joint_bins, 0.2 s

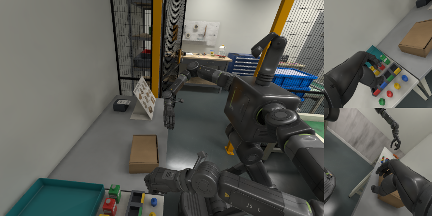R joints 97 49 -128 98 -10 41 73, 392 -124 930, -4 37 -93, -9 92 37, 40, tips 15 19 125, 21 74 125, 4 74 125, -12 75 122, -28 77 109. L joints 59 85 -68 114 71 -33 17, 462 353 1003, 23 -9 -97, -91 34 -24, 29, tips 15 -24 124, 24 -69 125, 6 -69 125, -10 -40 66, -21 -39 60. Torso joints 345. Base. Camera 463 673 1523, 0 -87 -49, -100 -3 5

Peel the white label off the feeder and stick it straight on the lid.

127 128 128 127 128 129 128 105 128 128 128 128 128 128 128 128 128 128 128 128 128 128 128 128 127 128 128 128 127 128 78 128 128 128 128 128 128 128 128 128 128 128 128 128 128 128 128 138 124 120
